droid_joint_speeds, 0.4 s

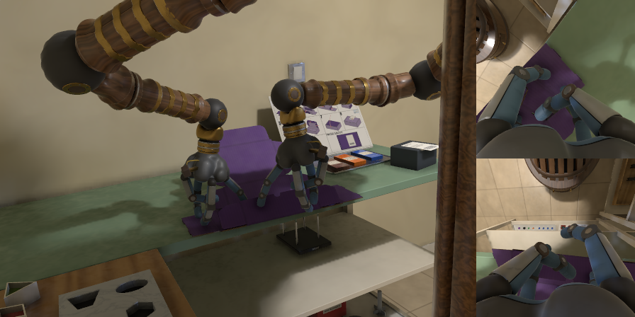R joints 25 56 -99 110 62 -101 44, 460 19 911, -13 -11 -99, 72 67 -17, 84, tips 0 34 122, 27 0 179, 2 138 162, -27 0 179. L joints 47 75 -115 102 62 -80 -29, 623 269 878, 2 21 -98, 5 98 21, 87, tips 0 -35 122, 28 0 179, -2 -142 159, -28 0 179. Torso joints 464. Base. Camera -370 563 1299, 89 -38 -25, -41 -91 -9

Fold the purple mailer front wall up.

[0.24, -0.07, -0.22, 0.41, -0.30, 0.09, 0.15, 0.55, 0.000, 0.000, 0.000, 0.000, 0.000, 0.000, -0.011, -0.009, 0.006, 0.000, 0.000, 0.000, 0.00, 0.00, 0.00, 0.00, 0.00, 0.00, 0.00, 0.63, 0.000, 0.000, 0.000, 0.000, 0.000, 0.000, 0.014, 0.002, 0.000, 0.000, 0.000, 0.000, 0.000, 0.000, 0.000, 0.000]
